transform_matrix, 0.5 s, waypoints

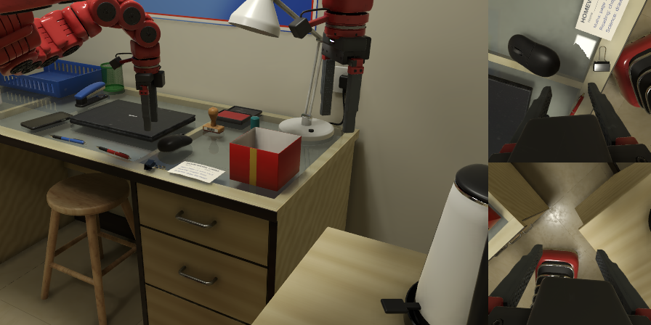R 696 -77 268, 0 0 -100, 0 -100 0, 80. L 429 445 102, 1 3 -100, -37 -93 -3, 54. Camera 322 -812 544, 25 88 -41, 96 -27 1
right matrix: 1.000 0.000 -0.005 0.696 0.000 -1.000 -0.001 -0.077 -0.005 0.001 -1.000 0.268; gripper: 0.080
left matrix: 0.930 -0.367 0.012 0.429 -0.368 -0.929 0.030 0.445 0.000 -0.033 -0.999 0.102; gripper: 0.054

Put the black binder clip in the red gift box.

right matrix: 1.000 -0.001 -0.005 0.696 -0.001 -1.000 -0.001 -0.078 -0.005 0.001 -1.000 0.268
left matrix: 0.884 -0.467 0.000 0.411 -0.467 -0.884 0.004 0.377 -0.002 -0.003 -1.000 0.073
